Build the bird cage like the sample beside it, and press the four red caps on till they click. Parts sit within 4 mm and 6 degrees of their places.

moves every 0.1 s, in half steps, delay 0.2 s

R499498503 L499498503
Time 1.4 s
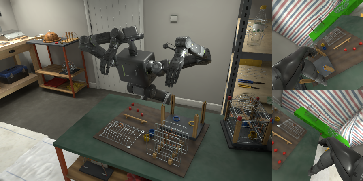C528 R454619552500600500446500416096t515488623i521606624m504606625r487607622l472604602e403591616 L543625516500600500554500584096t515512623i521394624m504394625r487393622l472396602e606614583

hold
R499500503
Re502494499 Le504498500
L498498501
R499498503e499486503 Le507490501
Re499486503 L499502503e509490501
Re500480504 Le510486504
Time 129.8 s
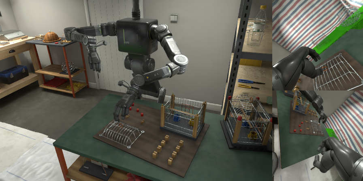C528 R427631576500600500535500406004t517533606i518561608m506543574r490540566l478539559e366582658 L469660477483595473551532580032t515477625i524430626m507429625r490460566l479461560e559612547

hold
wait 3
L503496501
hold
hold
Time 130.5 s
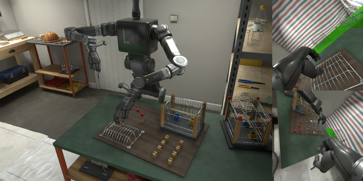C528 R427631576500600500535500406004t517533606i518561608m506543574r490540566l478539559e366582658 L469662477483595473550532580032t515477625i524430626m507429625r490460566l479461560e558614548

hold
L503508503498500501500t500496500i500504500m500503500
L505520502t500494500i500506500m500505500
L503528503t500494500i500506500
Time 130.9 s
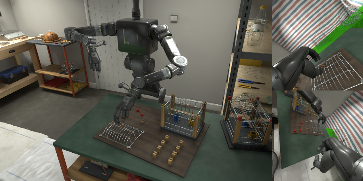C528 R427631576500600500535500406004t517533606i518561608m506543574r490540566l478539559e366582658 L469662476483595473550532580032t515477625i524430626m507430625r490460566l479461560e558614548

L501526502t500498500i500501500
L499518503t501495498i499503499m500502499l500499499
L501510502t500499500i500501500m500502500l500499500
L499502503t500497500i500503500m500501500
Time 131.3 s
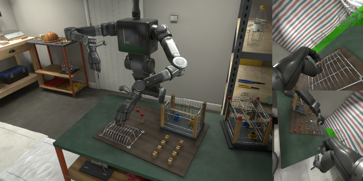C528 R427631576500600500535500406004t517533606i518561608m506543574r490540566l478539559e366582658 L470667476482594472550533580021t515471625i524436626m507434625r490460566l479461560e558616549

Lt500495499i500504499m500502499r500499498l500500499
Lt500501500i500499500m500501500r500499500l500501500
Li500498500r500500501
Ll500500501
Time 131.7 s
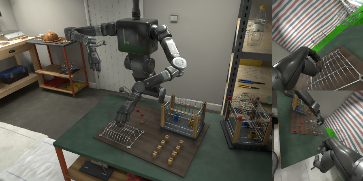C528 R427631576500600500535500406004t517533606i518561608m506543574r490540566l478539559e366582658 L470669476482594472550533580013t515466624i524439625m507436624r490460565l479461559e558617549

Lt500497500i500504500m500504500
Lt500496500
Lt500496500i500505500m500504500
Lt500496500i500505500m500504500
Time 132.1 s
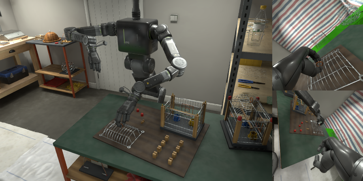C528 R427631576500600500535500406004t517533606i518561608m506543574r490540566l478539559e366582658 L470669476482594472550533580014t515468624i524439625m507439625r490460566l478461560e558617549

Li500505500m500504500
Lt500496500i500505500m500504500
Lt500496500i500505500m500504500
Lt500496500i500502500m500505500
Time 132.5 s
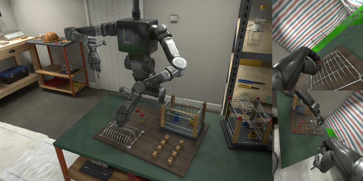C528 R427631576500600500535500406004t517533606i518561608m506543574r490540566l478539559e366582658 L470669476482594472550533580004t515463624i524445626m507444625r490460566l478461560e558617549

Lt500496500i500500499m500505500
Lt500500499i500502499m499500500
L502496504t500498499i499503499m499501499r500500498l501500498
L502492504r500500497l501500497
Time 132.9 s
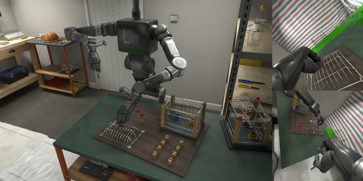C528 R427631576500600500535500406004t517533606i518561608m506543574r490540566l478539559e366582658 L470669476482594472550533580000t515459624i524447625m507448626r490460566l478461560e558617549

L501488502i499503500r500500497
L501482502r500500497l500500498e501488493
L499480503t500497499l500499498
L501480502r500499498
